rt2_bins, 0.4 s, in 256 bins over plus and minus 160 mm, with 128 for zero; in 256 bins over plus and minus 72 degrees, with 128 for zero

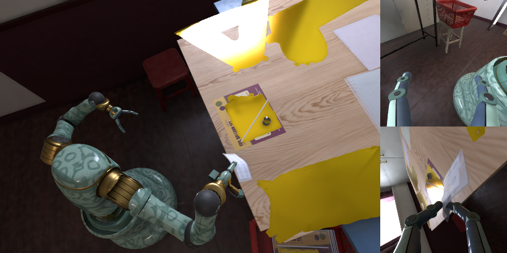R 350 -455 837, 81 -10 -57, -57 7 -82, 0, tips 0 -6 95, 0 5 95. L 359 48 650, -5 -84 -54, -100 6 -1, 83, tips 0 50 96, 0 -49 97. Camera 204 -482 1521, 27 29 -92, 47 -87 -13

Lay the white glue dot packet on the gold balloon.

0 180 149 128 127 127 113 255 128 128 128 128 128 128 128 128 128 128 128 128 0 128 128 128 128 128 128
